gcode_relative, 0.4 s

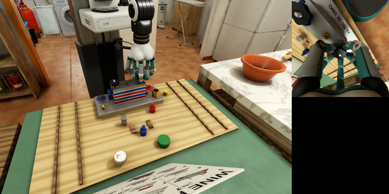R 456 -44 142, 0 -1 -100, 31 95 -1, 31, tips 0 -25 146, 23 -7 146, 13 19 146, -13 19 146, -24 -6 146. Base. Camera 914 -370 481, -61 48 -63, 60 80 3

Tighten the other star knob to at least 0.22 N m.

G91 G1 X0.0 Y0.0 Z0.0 A0.3 B-0.3 C-45.7 S16.5
